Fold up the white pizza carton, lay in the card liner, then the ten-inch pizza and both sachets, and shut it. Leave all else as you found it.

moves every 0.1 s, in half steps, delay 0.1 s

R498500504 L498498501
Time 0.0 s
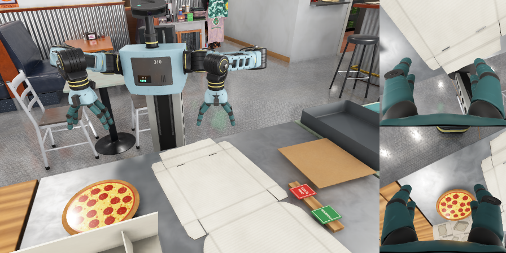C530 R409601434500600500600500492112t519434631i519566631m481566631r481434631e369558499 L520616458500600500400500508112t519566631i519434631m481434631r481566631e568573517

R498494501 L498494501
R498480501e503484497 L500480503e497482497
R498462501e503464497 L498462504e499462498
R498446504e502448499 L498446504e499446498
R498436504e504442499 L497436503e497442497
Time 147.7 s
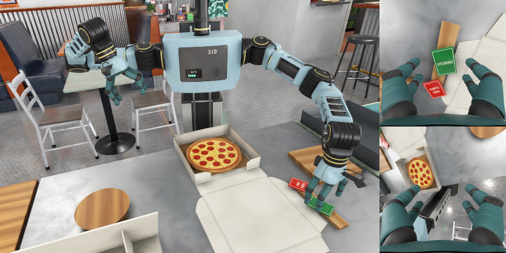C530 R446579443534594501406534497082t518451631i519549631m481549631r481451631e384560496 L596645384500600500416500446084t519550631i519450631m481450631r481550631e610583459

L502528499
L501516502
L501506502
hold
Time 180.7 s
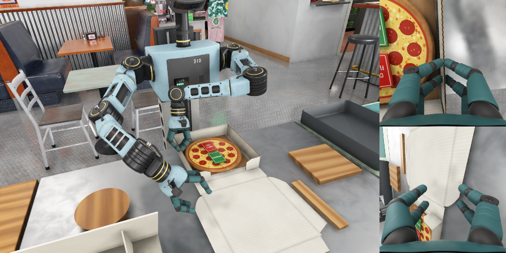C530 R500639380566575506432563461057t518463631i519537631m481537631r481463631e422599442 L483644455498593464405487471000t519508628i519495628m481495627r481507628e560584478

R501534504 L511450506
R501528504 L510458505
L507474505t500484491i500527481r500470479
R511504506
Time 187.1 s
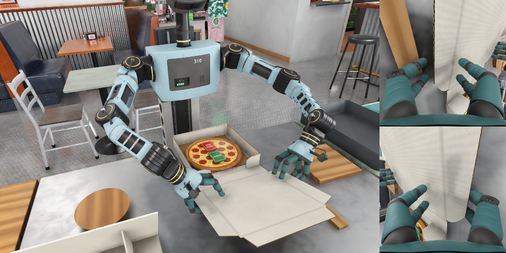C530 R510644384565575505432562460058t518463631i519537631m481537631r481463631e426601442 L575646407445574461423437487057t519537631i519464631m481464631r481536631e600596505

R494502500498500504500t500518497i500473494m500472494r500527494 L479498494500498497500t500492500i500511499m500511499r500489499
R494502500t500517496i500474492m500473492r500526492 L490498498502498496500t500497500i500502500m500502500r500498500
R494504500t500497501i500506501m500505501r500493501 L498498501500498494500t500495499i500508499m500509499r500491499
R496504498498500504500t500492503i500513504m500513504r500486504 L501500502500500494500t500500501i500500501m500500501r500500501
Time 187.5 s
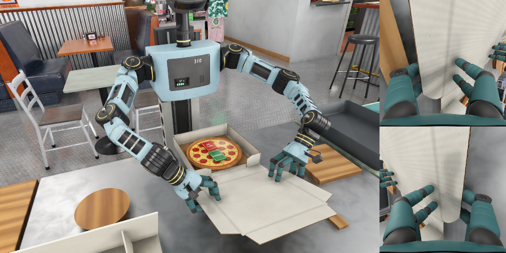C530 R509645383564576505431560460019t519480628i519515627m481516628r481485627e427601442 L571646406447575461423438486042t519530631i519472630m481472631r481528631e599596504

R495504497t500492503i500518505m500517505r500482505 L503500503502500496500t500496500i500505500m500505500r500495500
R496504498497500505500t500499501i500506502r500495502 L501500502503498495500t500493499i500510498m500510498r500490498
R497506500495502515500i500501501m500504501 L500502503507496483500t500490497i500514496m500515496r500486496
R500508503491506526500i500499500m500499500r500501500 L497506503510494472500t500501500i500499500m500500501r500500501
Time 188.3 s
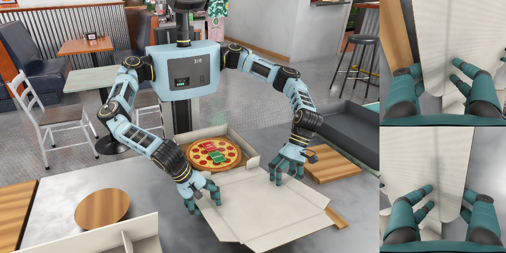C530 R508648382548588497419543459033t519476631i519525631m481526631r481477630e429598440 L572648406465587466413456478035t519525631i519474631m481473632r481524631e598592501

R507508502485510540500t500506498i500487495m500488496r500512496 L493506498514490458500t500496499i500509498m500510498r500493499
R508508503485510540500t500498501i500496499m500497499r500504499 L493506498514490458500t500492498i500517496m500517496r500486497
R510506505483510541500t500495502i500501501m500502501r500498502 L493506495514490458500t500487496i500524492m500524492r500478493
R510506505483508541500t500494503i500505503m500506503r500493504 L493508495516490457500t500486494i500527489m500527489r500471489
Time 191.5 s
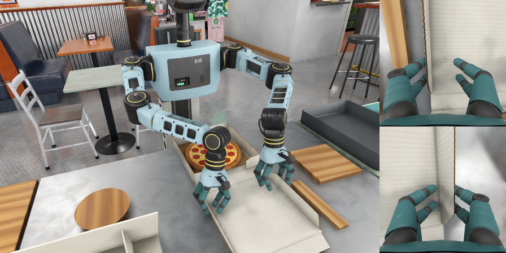C530 R510650382490596473406482470022t518481631i519519631m481518631r481481631e452589440 L563646402503597477406495467047t519528631i519465631m481464631r481533632e585584487

L462516490498500501500i500509499m500506499r500501500
Rm500500501 L467520492500500497500t500503500r500502500
L472522493503498495500t500502500m500511499
L476524494503498492500i500509499m500513500
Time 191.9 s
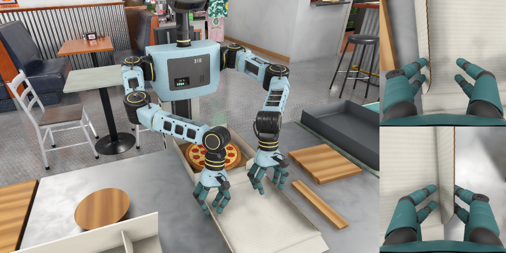C530 R510650382490596473406482470022t518481631i519519631m481518631r481480631e452589440 L558648400502597476406494467053t519533631i519464631m481457630r481533631e581585486

Rm500501500r500490503 L482526497503498492500i500508499m500516500
R504502505500500497500t500498500i500494498m500502500r500488503 L486524499503498492500m500518500
R511492512504498486500 L489522499502498496500i500503500m500521500
R518480521509494474500t500497500i500496498m500503500r500486502 Li500497501m500523499
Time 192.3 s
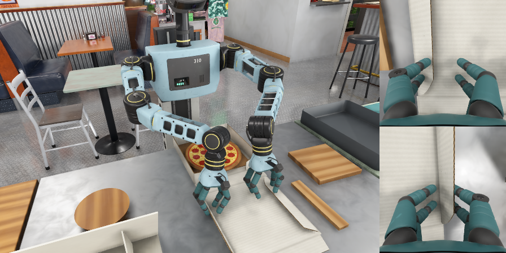C530 R510650382491596473406482470022t518481631i519519631m481519631r481480632e452589440 L555651400509597479406502467046t519534631i519472630m481455630r481534631e575586483

R527472524514492464500i500496498r500488501 Li500494502m500526499
R533468522515490460500m500502500r500501499 Li500493501m500529498r500502501
R536476519514490464500m500499499r500508498 Li500496501m500531498
R536486517509492471500i500489497r500509498 Li500498500m500533497
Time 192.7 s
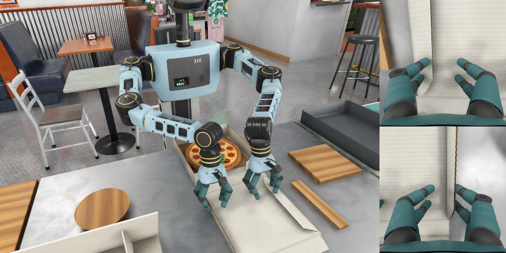C530 R513647385509597479406501466032t518478631i519526632m481526632r481468633e445590439 L555651399511597480406503467050t519534631i519468631m481454630r481533630e574586482

R534500515507494478500i500488497m500494498 Lm500535496r500502501
R532512515505496485500i500487496m500491498 Lm500536495r500502501
R529520512504498489500m500489497 Lm500531494
R525526510i500489497m500487497 Lm500529494r500503501
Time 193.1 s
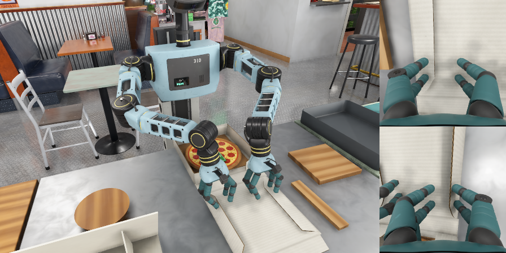C530 R519646387523596484408516463030t518478631i519523631m481530632r481476631e443592439 L555651399511597480406504466052t519534631i519466631m481464631r481533631e574586482

R521530508502500499500i500493498m500485497 Lm500527495
R517534507i500502501m500482497
R512530505i500507503m500481497 Lm500522496
R507518502500500500500i500508503m500480497 L494514500m500521497
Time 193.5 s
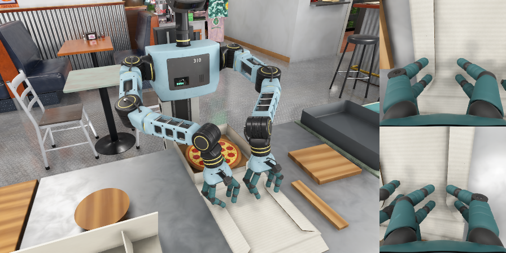C530 R521649388523596485409516463020t518478631i519514628m481531631r481477631e446593439 L555651400511597480406504466052t519534631i519466631m481471630r481534631e574586482

R498500501497502508500m500483498 L501492504495500512500m500520497
R490478498495506515500m500483498 L512468508492502521500m500519497
R481454493493506514500i500502500m500488498 L526446512m500514498r500499500
R469438492495504510500m500494499 L536430517495500510500m500503500
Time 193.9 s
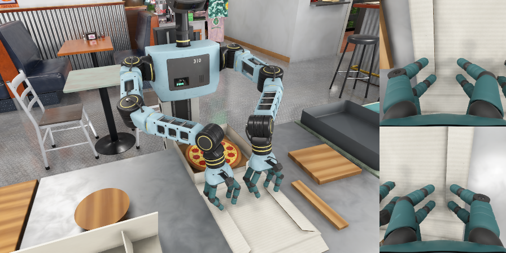C530 R521649387517597483407510463027t518478631i519521631m481515629r481477631e447592439 L556649400507597479406500467052t519534631i519466631m481483629r481536632e577585483

R453444488495502507500m500498500 L544426523500500500500m500494502
R444460485497502505500m500502501 L548430522m500483503r500499499
R457478487m500507502 L536452517m500481502
Rm500510502 L519476510502500499500m500484502
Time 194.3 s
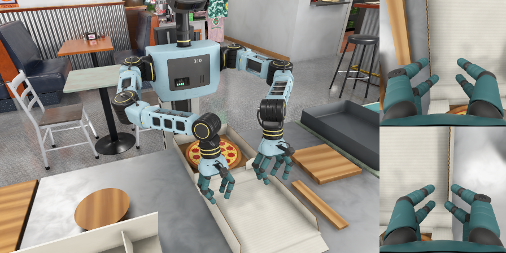C530 R514640385512597479406504465029t518478631i519522631m481511629r481477631e443588438 L563637403504597477406496467052t519534631i519466631m481482630r481535632e586580488

Rm500509502 Lm500491500
hold
Lm500498500
Rm500502500 L500498503
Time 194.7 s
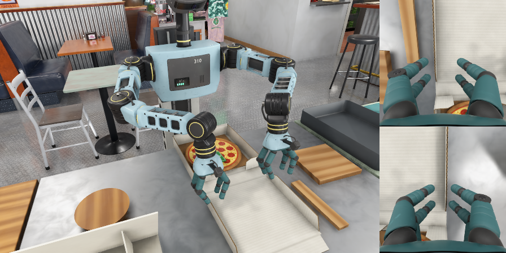C530 R511639384511597479406503465029t518478631i519523631m481521631r481477631e441587437 L566634404505597477406497467052t519534631i519466631m481467631r481534631e588579489

hold
hold
R497502503 L501500502
hold
hold
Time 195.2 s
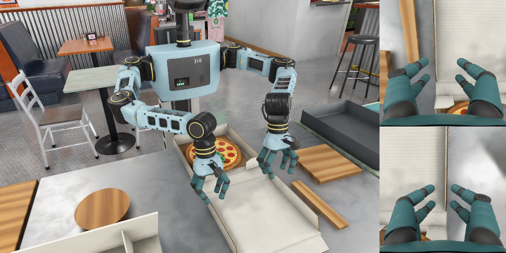C530 R511639384511597480406503465029t518478631i519523631m481523631r481477631e441587438 L566634404505597478406497467052t519534631i519466631m481466631r481534631e588579489

L500500503
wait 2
R501516502507500502500r500501500 L513476533t500501500
R502534499512498505500i500499500m500499500 L527452564498498501500i500499500m500499500r500501500
R504546499517498507500 L535434586498490504500
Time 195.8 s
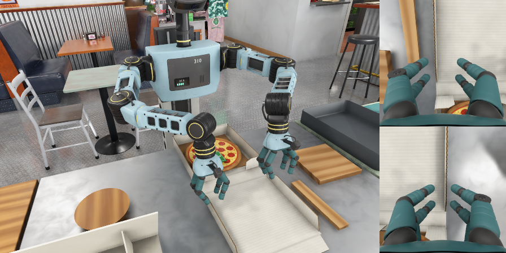C530 R511640384511598481406503466029t518478631i519523631m481523631r481477631e441587438 L566634405505597477406497467052t519534631i519466631m481466631r481534631e589578490

R504544499517498507500t500504500i500495500m500495500r500505500 L536430596497480508500t500501500
R507532502512500505500t500507498i500490497m500490497r500511497 L528428598495468512500m500499500
R508518503t500505500i500496500m500496500r500505500 L516428600492462515500t500501500i500499500m500499500r500501500
R504506505t500503499i500496499m500496499r500504499 L505428600492458518500
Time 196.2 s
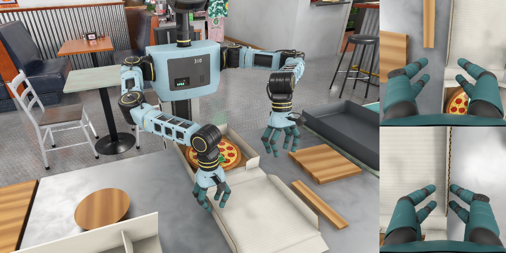C530 R512648383507599491406503465021t518481631i519518631m481518631r481481631e450589439 L572622420503597474410492458054t519535631i519465631m481465631r481535631e602574503

R497502503t500508497i500487495m500487495r500512495 L495428600492458518500t500501500i500499500m500499500r500501500
R493500501t500515493i500476488m500476488r500524488 L487426597493458519500i500499500m500499500
R492500499t500516493i500475487m500475487r500524487 L480422589493458519500t500501500i500499500m500498500r500502500
R489498499t500512494i500479488m500479488r500521487 L468414557494458521500i500499500
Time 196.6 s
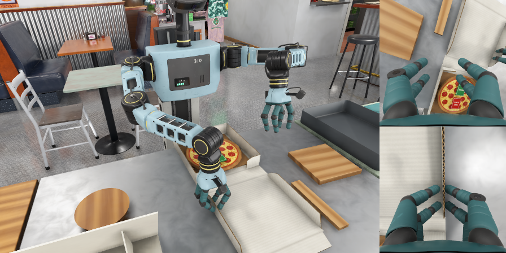C530 R512649384506599491406503465000t518491627i519507627m481508627r481493627e451589439 L572609436501595468424480438055t519536631i519464631m481465631r481535631e611572518

R487498498t500513493i500478486m500477485r500525484 L458408521496458522500t500501500i500499500
L449412475496458522500i500499500e479464458
Rr500525483 L447422443494460524500t500501500i500498500m500499500e466462437
L450430422493460522500t500501500
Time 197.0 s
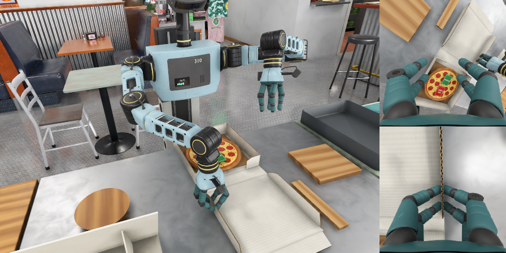C530 R511649383507599491406503465000t518492627i519506626m481506626r481493627e450589439 L566594442497593464445468422057t519537631i519464631m481463631r481537631e611567520

R496498501499498498500 L452432415491460524500t500501500m500499500r500501500
R495494504495498494500 L450434413491460524500
R494488505489498491500 L449436412491460524500t500501500i500499500m500499500r500502500
R489480509483498483500 L451440407491460524500m500499500
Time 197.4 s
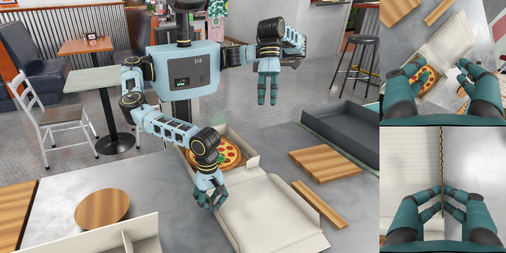C530 R511649383508599491406504465000t518492627i519506626m481506626r481493627e448590439 L558582427493591460471460413059t519538631i519462631m481463631r481537631e603561507

R488472513476496476500 L455448404493460525500t500501500i500499500
R485468516472496471500 L463464397491460526500t500501500m500499500
R485468519471494470500 L470480390491460526500t500501500i500499500m500499500
R484470522471492470500 L479498385491462526500m500499500
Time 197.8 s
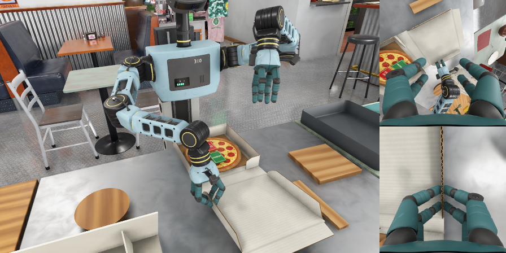C530 R509644384520596478408511463000t518493627i519506626m481506626r481493627e434591438 L550573410490589455498455411061t519539631i519462631m481462631r481539631e591556495

R486470523469490471500 L487510389493462525500t500501500i500499500m500498500r500501500
R486472523469490471500 L493516407493470519500i500499500
R487472525469488471500 L496514432493478514500m500499500
R486474526469488471500 L498508462494488508500
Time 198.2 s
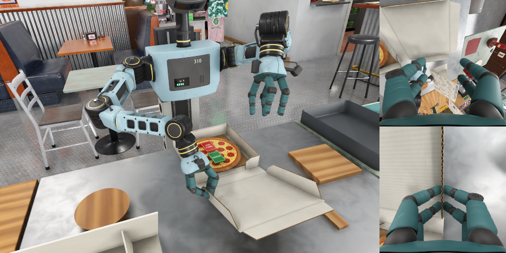C530 R507639387537585462412519457000t518493627i519506626m481505626r481493627e418593441 L547574391487586451524455414062t519539631i519461631m481460631r481539631e576556486

R485474529468486472500
R485476529468486472500
R485478529466486474500
R485482529468484475500t500512494i500477485m500479487r500526482
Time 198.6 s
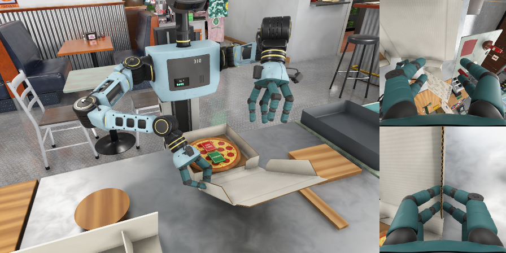C530 R505635391553569451419524447000t519493627i519506626m481505626r481492627e405595447 L547575385486585448530454417063t519540631i519461631m481460631r481539631e571556484

R484484530466484477500
R485486532466482477500
R485488532466482477500
R488490532465482478500e464540553
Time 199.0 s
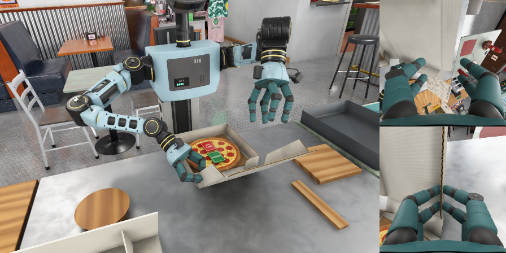C530 R503631395566550444427524436000t519493627i519506626m481505626r481492627e395597454 L547575385487584448530454417063t519540631i519461631m481460631r481539631e572556484

R488492532467482481500e474568565
R490496522475488487500e484562554
Re494538532
R496500501
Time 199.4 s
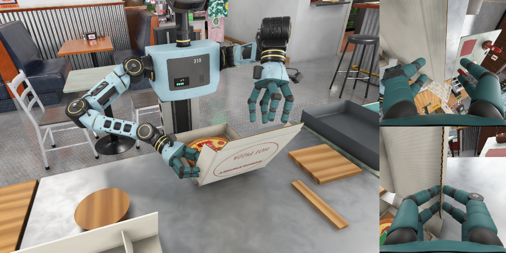C530 R501629400577531444437520425000t519493627i519506626m481504626r481492627e390605464 L547575385487584448530453417063t519540631i519461631m481460631r481539631e572556484

Rm500481488r500528481
R498500501 L501500502
hold
hold
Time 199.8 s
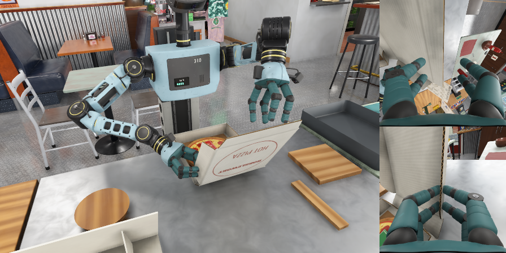C530 R500629400577529444438519424000t519493627i519506626m481504626r481491627e389606465 L547575385487584448530453417063t519540631i519461631m481460631r481539631e572556484

hold
L500518503t500497500i500504500m500504500r500496500
L500536503t500492499i500511499m500511499r500488499
L501550502t500496500i500506500m500506500r500493500
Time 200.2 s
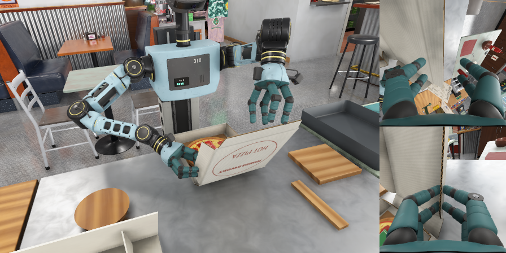C530 R500629400577529444437519424000t519493627i519506626m481504626r481491627e389607465 L547577385487584448530453417060t519538631i519462631m481462631r481538631e572557483

L501552502t500488498i500518497m500518497r500481497
L500544503t500497500i500504500m500504500r500496500
L498532507t500500501i500500501m500500501r500501501
L498524510t500502501i500495501m500495501
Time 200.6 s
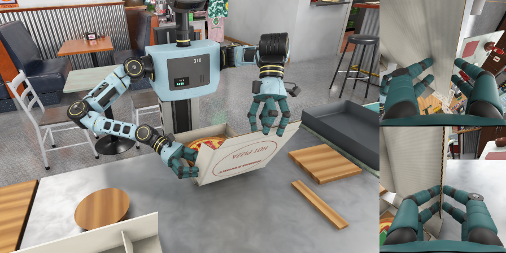C530 R500629400577529444437519424000t519493627i519506626m481504626r481491627e389606465 L547585385487584448530453417039t519529630i519474630m481474630r481525630e575561484

L498520510i500499501m500500501r500501501
L499512508493500498500t500495499i500507499m500507499r500494499
L499506508486500496500t500494499i500510498m500510498r500490498
Rm500482489r500529480 L499502508481500493500t500494499i500511498m500510498r500489498
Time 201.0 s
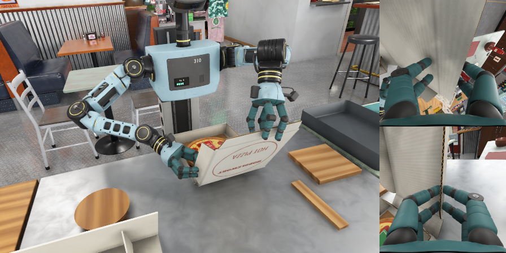C530 R500629400577529444437519424000t519493627i519506627m481504626r481491627e389607465 L546588386487583446530451418040t519529631i519473631m481474631r481528631e578563485

L501500510476500491500t500495499i500511497m500508498r500488497
L499500511471502488500t500494499i500514497m500508498r500485497
L501498513467502486500t500495499i500515496m500507498r500484496
L499500514464502486500t500496499i500516496m500506498r500484496
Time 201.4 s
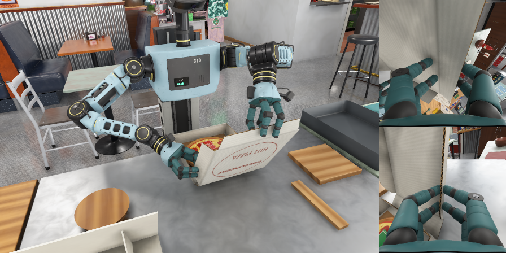C530 R500630400577529444437519424000t519493627i519506627m481504626r481492627e390607465 L546588387492575435527439426031t519522629i519475630m481484628r481525631e585564488

Ri500477484 L499500514461502486500t500497499i500515496m500505498r500484495
L498502515460502487500t500503502i500498502m500490503r500501501
L496502517461502486500t500504502m500493504r500502501
Rr500529479 L496500520468502488500t500503502i500493503m500490503
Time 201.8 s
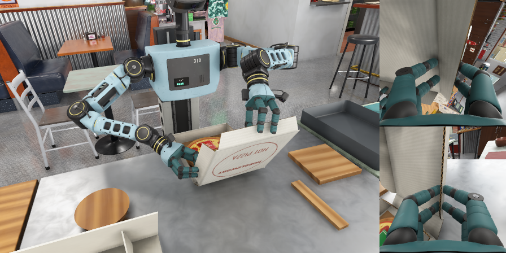C530 R500629400577529444437519424000t519493627i519506627m481504626r481492627e390606465 L545587388498560420522422441021t519521630i519483629m481485629r481523631e592566493

L493500522476502491500i500492503m500495502r500499500
L491502529485502495500i500492503r500496500
Ri500477485 L491504532i500491503r500495499
Rt500512493 L489510533i500492502m500499500r500493499e513504512
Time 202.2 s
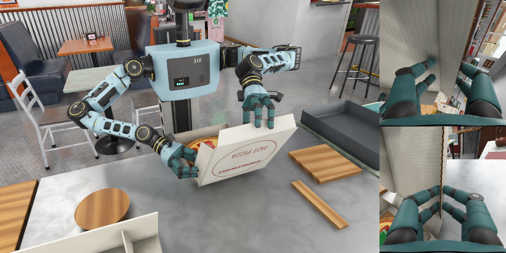C530 R500630400577529444437519424000t519493627i519506626m481504626r481492627e389607466 L544587392500549413517414452029t519523631i519479631m481478631r481528632e595568496

Ri500478485m500482489 L488518532i500498500r500491498e508500509
L490526528i500502499r500490498
L492532521t500498500i500504499r500489498
L496534511m500502499r500492498
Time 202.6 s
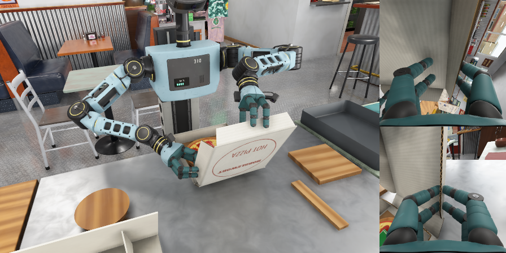C530 R500630400577529443437519424000t518493627i519506626m481505626r481492627e389607466 L543589397500547412517413453034t519525632i519475632m481477631r481528632e597569498

L500534506t500493498i500508498m500507498r500491497
L500524503501500502500t500488496i500512496m500512496r500488496
L498512504t500489497i500510497m500510497r500490497
L498492507508500503500t500497500i500499501m500499501r500500501
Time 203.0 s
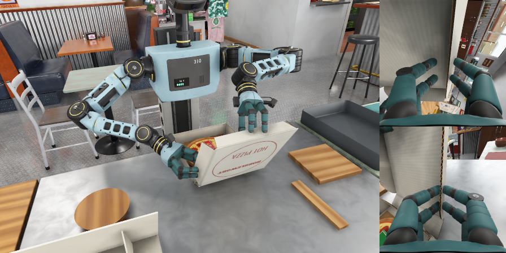C530 R500630400577529443437519424000t518493627i519506626m481505626r481492627e389607465 L542594397500548412517413453026t519526631i519484629m481485629r481520630e598571498

L498476507515500505500t500502501i500491502m500491502r500507502
L502466499521500508500t500505501i500488503m500488503r500510502
L505466490524500509500t500501500i500495501m500495501r500503501
L507474483526500509500t500501500i500496501m500496501r500502501
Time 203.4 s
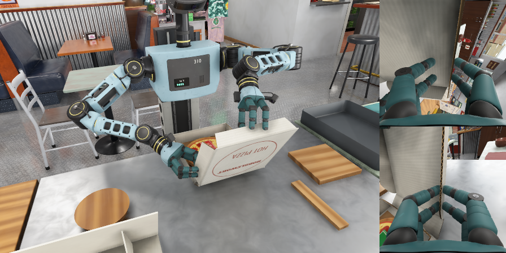C530 R500629400577529443437519424000t518493627i519506626m481504626r481492627e389607465 L542590397498555416520418446035t519529632i519477631m481479630r481527631e597569498

L508482479528500510500t500505500i500492500m500492500r500506500
L510494478530500510500t500504499i500491500m500491500r500507499
L510502478532500512500i500493500r500504499
L508512482532500512500t500503499i500494500m500493500r500503499
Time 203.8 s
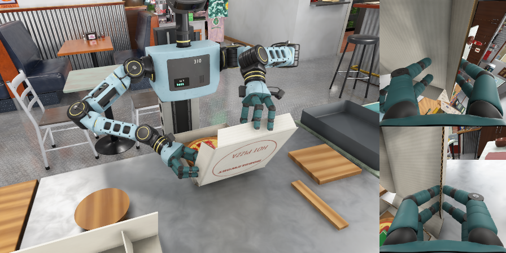C530 R500629400577529443437519424000t519493627i519506626m481504626r481492627e389607465 L544588393494569427524430432046t519532632i519470631m481471631r481532632e593565494

L505516488532500512500t500505500i500494500m500493500r500504500
L503520495532500512500t500504500
L502518499532500512500
L500512500
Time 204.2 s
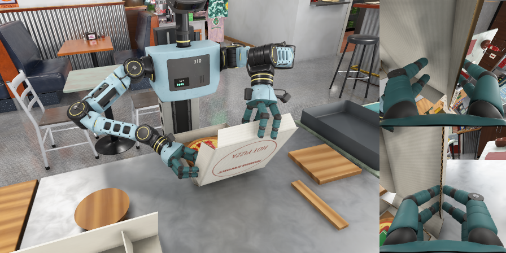C530 R500629400577529443437519424000t519493627i519506626m481504626r481492627e389607465 L545592391488581443529447420056t519537631i519464631m481465631r481536631e587565489

L500506503511500504500
hold
Ri500478486m500483490r500529478
hold
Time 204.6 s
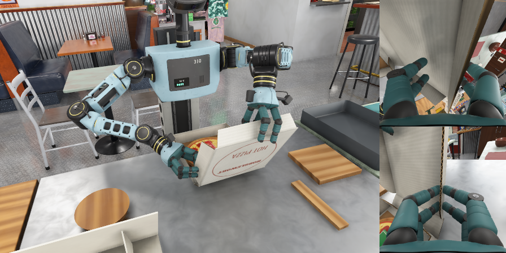C530 R500629400577529443437519424000t519493627i519506626m481505626r481492627e389607465 L544593391486585449530454416057t519537631i519464631m481464631r481536631e583565487

L501498502
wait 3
L498506510510498505500t500502500i500497500m500497500r500503500
L496514517522498510500t500505500i500495500m500494500r500505500
L494518524532500512500i500495500m500495500
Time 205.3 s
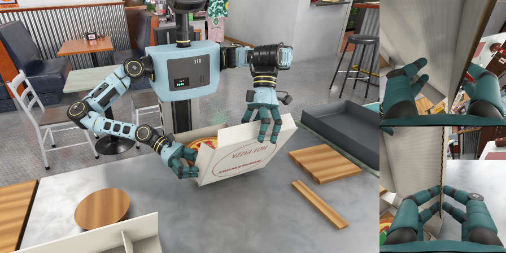C530 R500629400577529443437519424000t519493627i519506626m481505626r481492627e389607465 L544594392485586451531457415059t519538631i519463631m481463631r481538631e583565487

Rt500509495i500483490m500487493r500524484 L491518524532502512500
Rt500503499i500494497m500495498r500509496 L493512519522500507500
Rt500499500i500501500m500501500r500499500 L496506511511500504500
Rt500497500i500503500m500503500r500497500
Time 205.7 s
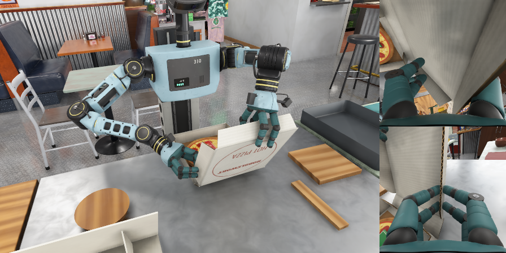C530 R500629400577529443437519424000t519492627i519507627m481505627r481491628e389607465 L543597395480592466533474409067t519542631i519459631m481459631r481542631e578565484

Rt500495500i500504500m500505500r500496500
Rt500490502i500511503m500513503r500491502
Rt500490503i500512504m500513504r500490503 Lr500498500
Rm500511503
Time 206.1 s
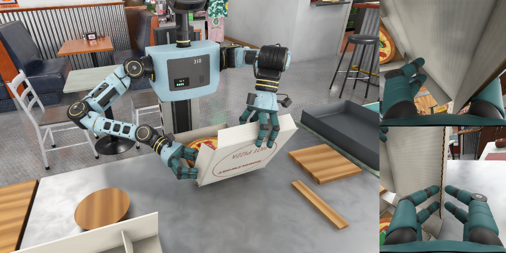C530 R500629400577529443438518424013t519484629i519514628m481513628r481484629e389607465 L543597395480592467533475409067t519542631i519459631m481459631r481543631e578565484

R501498504t500496502i500506502m500506502 Lr500497500
R508496515
R514494525t500498501m500502501e509522511
R519492534t500499500r500499500e512534516 Lr500496500
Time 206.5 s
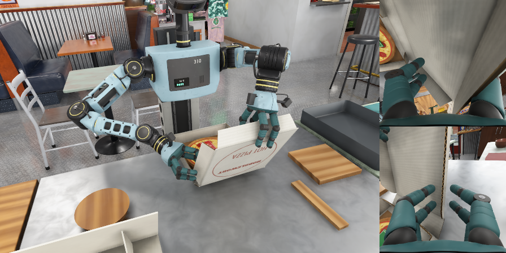C530 R501629401577529443438518424027t518478631i519521631m481521631r481479631e389607465 L543597395480592467533475409067t519542631i519459631m481459631r481543631e578565484

R519492537i500501500e514538519
R509490535e506530522
R498486531e496518522
R483484523e487506522
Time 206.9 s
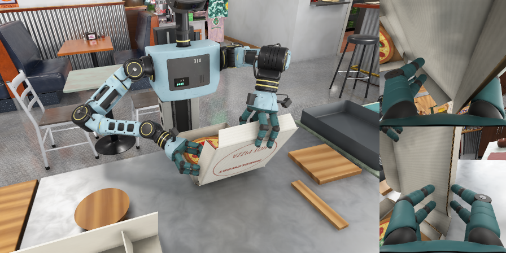C530 R503628406577529444438518424030t518478631i519523631m481523631r481478631e391612469 L543597395480592467533475409067t519542631i519459631m481459631r481541631e578565484

R474488512503498500500t500499500i500500499m500501500r500498500e479492518
R469492504514494501500i500501500
R466496495525492502500t500496500i500504500m500504500r500496500
R465498491534490502500 Lr500499500
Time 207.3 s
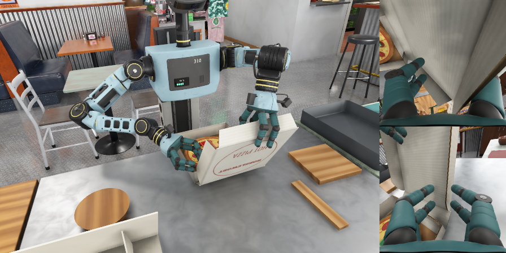C530 R499626408578532447439522424030t518477631i519523631m481523631r481476631e387611472 L543597395480592467533475409067t519542631i519459631m481459631r481541631e578565484

R463498488538490504500t500495500i500505500m500505500r500495500 L499496508t500506500i500494500m500494500r500505500
R461496486540488503500 L489486533t500507500i500493500m500493500r500508500
R461496486540488503500t500495500i500506500m500505500r500494500 L481474560r500509500
R464496486538488501500t500496500i500504500m500504500 L477468574r500507499
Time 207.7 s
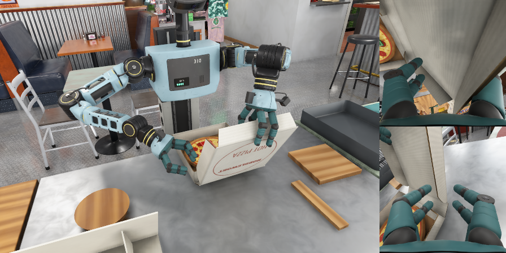C530 R492626406581544460443538427041t518472631i519528631m481528631r481472631e383597468 L542596398480592467533474409077t519547631i519454631m481454631r481546631e579565485

R468496485538486501500t500495500i500506500m500506500r500494500 L477468571t500501500m500498500
R473500481538486498500t500496500 L477470565
R480504477538486498500t500495500i500506500m500506500r500495500 L475472562r500499500
R489510475538486498500t500496500r500496500 L475476562r500498501
